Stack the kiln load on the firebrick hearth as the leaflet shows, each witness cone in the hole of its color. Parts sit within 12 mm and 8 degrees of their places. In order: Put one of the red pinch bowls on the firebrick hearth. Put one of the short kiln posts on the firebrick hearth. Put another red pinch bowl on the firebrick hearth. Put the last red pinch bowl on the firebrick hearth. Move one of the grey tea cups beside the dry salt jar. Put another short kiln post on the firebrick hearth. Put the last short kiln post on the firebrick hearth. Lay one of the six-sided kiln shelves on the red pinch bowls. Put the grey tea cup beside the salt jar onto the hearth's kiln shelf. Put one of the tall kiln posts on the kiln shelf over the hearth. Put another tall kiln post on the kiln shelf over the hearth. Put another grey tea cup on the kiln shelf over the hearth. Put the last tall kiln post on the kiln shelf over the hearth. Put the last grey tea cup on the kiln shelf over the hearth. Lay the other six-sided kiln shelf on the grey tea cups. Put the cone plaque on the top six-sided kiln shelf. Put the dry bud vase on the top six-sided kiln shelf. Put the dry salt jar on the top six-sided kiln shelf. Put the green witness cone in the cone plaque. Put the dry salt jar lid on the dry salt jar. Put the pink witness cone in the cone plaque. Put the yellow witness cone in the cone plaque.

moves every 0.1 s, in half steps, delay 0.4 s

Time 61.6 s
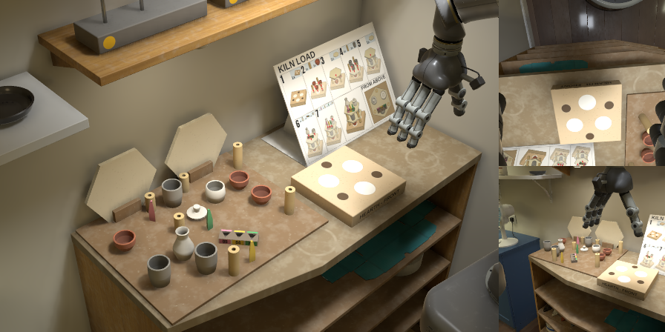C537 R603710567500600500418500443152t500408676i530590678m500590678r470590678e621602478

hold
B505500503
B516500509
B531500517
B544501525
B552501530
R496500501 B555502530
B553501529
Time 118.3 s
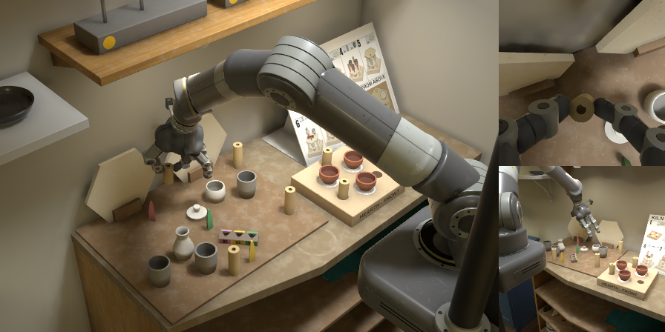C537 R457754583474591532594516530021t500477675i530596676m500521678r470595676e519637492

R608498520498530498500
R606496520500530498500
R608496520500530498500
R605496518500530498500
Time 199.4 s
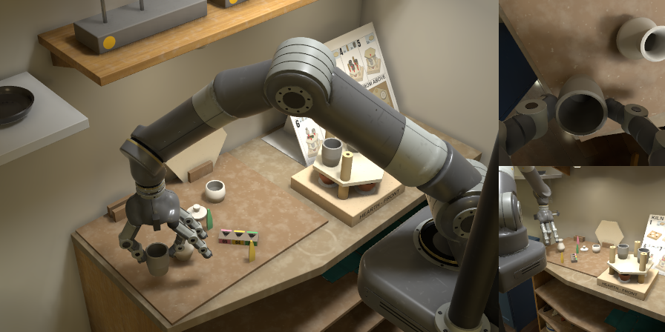C537 R449766518500600500597500525043t500465676i530606671m500531678r470605671e520636484

R513426506500502500500
R528414514498506500500r500498501
R553424531498510500500
R577446546500516498500
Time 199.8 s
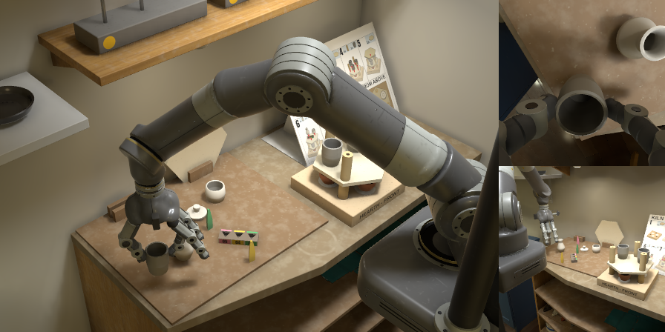C537 R449763518500600500597500525043t500465676i530599675m500531678r470599675e521635484

R588468553500518498500
R590480554500518498500e551460521
R592484554500518498500
R594484556500520498500
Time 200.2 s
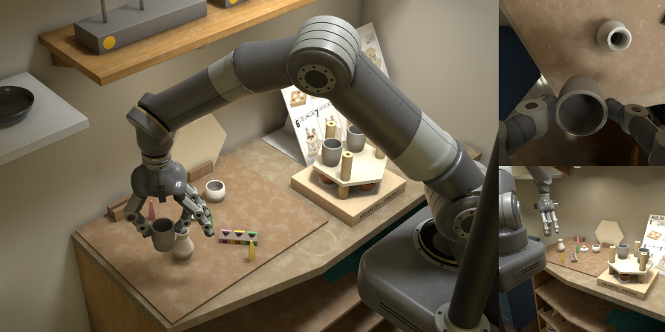C537 R458746523499600500598501519043t500465676i530599675m500531678r470595676e533622484

R594486554500520498500
R592486554500518498500
R592486556500518498500
R592484554500520498500
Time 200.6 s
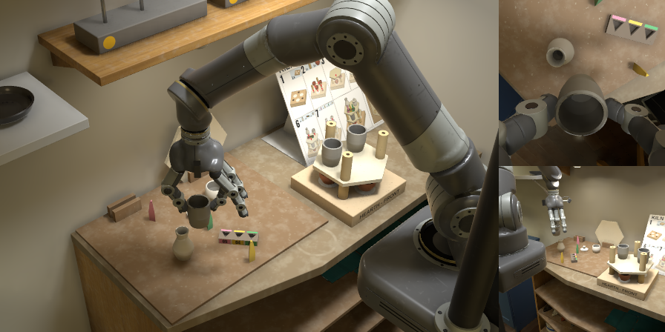C537 R478741535500600500600500505043t500465676i530599675m500531678r470595676e545613489

R592484554502520498500
R592486554502518498500
R592486554500518500500
R592484556500518500500
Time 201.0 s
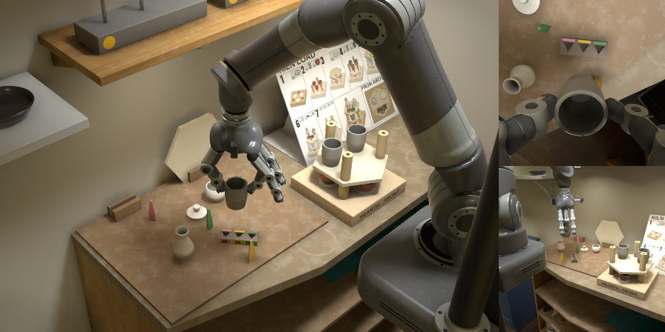C537 R498738547500600500600500490043t500465676i530599675m500531678r470595676e555608492

R594484554500520498500
R592486554500520498500
R592486554500518498500
R592486554500518498500
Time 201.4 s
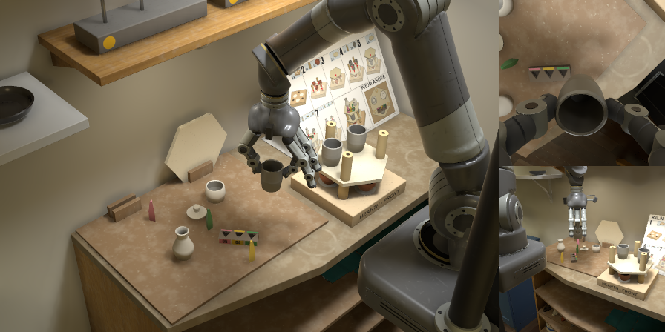C537 R519735560500600500597500476043t500465676i530599675m500531678r470595676e564605495

R592484554502520498500
R592484554502520500500
R592486554500518500500
R592488556500518498500
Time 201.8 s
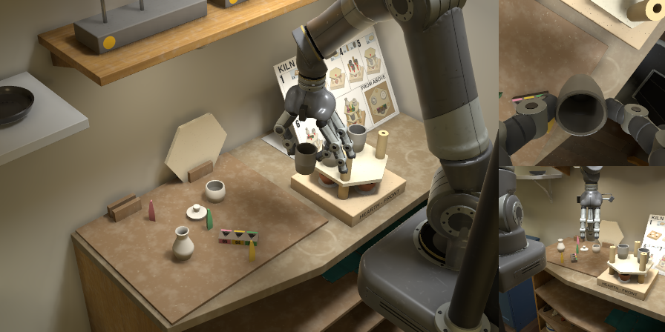C537 R536732570500600499593500464043t500465676i530599675m500531678r470595676e568604497

R590494556500518498500
R586510551500518498500
R566546538502514500500
R540580525502508500500
